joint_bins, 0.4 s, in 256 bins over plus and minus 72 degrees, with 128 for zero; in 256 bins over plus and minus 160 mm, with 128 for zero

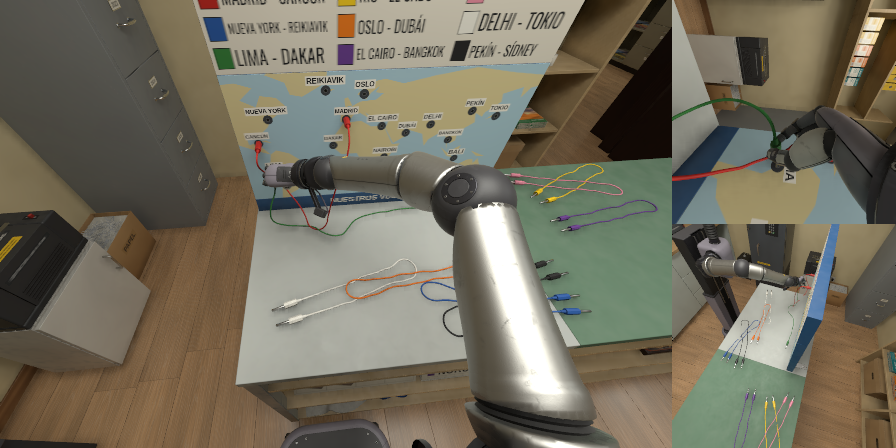R joints 110 11 45 68 -136 16 29, 668 95 148, 68 23 -69, -6 96 26, 4, tips 12 27 104, 13 51 105, 6 38 53, -8 35 47. Torso joints 769. Base. Head -6 49. Camera 129 -9 590, 66 -7 -75, -10 -99 0

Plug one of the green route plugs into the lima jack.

128 126 126 125 128 130 130 0 129 134 125 129 122 125 128 128 127 128 129 128 128 128 128 128 128 128
